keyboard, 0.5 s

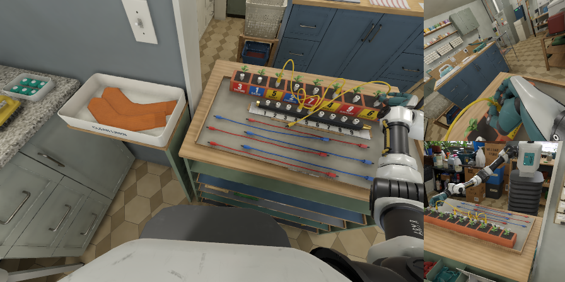R 668 498 523, -22 40 89, 97 3 22, 7, tips 18 31 106, 18 62 108, 7 44 69, -10 41 62, -22 40 56. Base. Head 3 57. Camera 631, 0 85 53, 100 1 0

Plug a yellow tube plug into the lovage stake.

> x7 thumb 0 6 0 index 1 -10 0 middle 0 0 2 ring 0 -2 5 little 1 -2 4
